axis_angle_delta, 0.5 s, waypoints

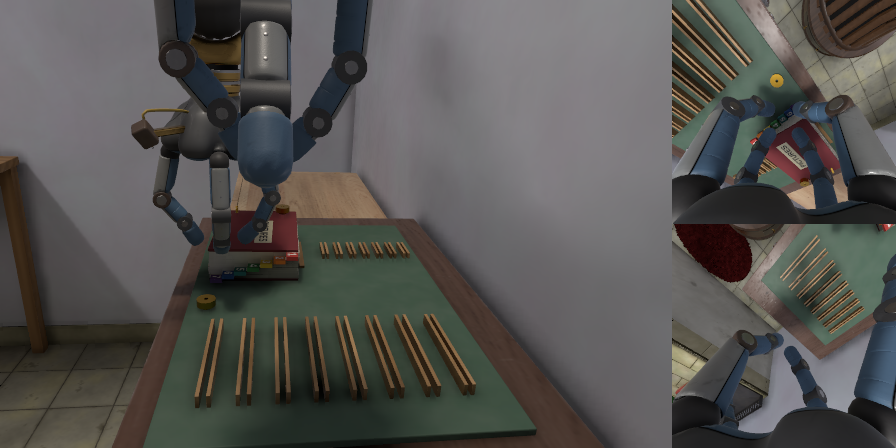R 610 -291 1159, 0 0 -100, 100 0 0, 9, tips 0 -14 179, 146 0 157, 0 14 179, -146 0 158. L 547 -7 980, 0 1 -100, -99 -12 0, 43, tips 0 31 178, 31 0 179, 0 -31 179, -31 1 179. Base. Camera 613 -627 1217, 13 93 -34, 99 -12 5

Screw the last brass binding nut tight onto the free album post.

right position: 0.0 0.0 0.0; rotation: -0.77 0.62 -0.17 0.2; gripper: 0.9; thumb: 0.0 0.0 0.0; index: 0.0 0.0 0.0; middle: 0.0 0.0 0.0; ring: 0.0 0.0 0.0
left position: -1.8 -4.2 -0.4; rotation: -0.01 0.00 1.00 23.2; gripper: 4.2; thumb: 0.0 0.0 0.0; index: 0.0 0.0 0.0; middle: 0.0 0.0 0.0; ring: 0.0 0.0 0.0
base: 0.0 0.0 0.0
